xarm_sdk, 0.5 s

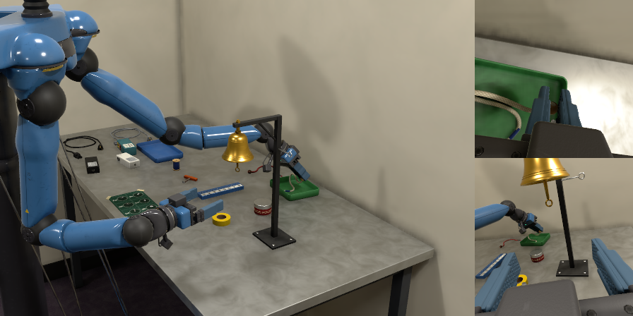R 472 -177 209, 74 67 5, 67 -74 0, 94. L 819 292 70, 67 -2 -74, 32 -89 31, 14. Base. Camera 491 -1560 878, 4 93 -37, 100 -5 1
right.set_servo_cartesian([472.1, -176.7, 208.5, -3.5, -87.4, -134.0])
right.set_gripper_position(848)
left.set_servo_cartesian([819.1, 292.4, 70.2, 157.2, -36.5, 33.8])
left.set_gripper_position(125)
base.move(0.0, 0.0, 0.0)

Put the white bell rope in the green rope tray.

right.set_servo_cartesian([472.4, -176.6, 208.4, -3.6, -87.4, -133.9])
right.set_gripper_position(850)
left.set_servo_cartesian([831.1, 296.4, 30.5, 157.1, -36.5, 33.8])
left.set_gripper_position(0)
base.move(0.1, 0.1, 0.0)
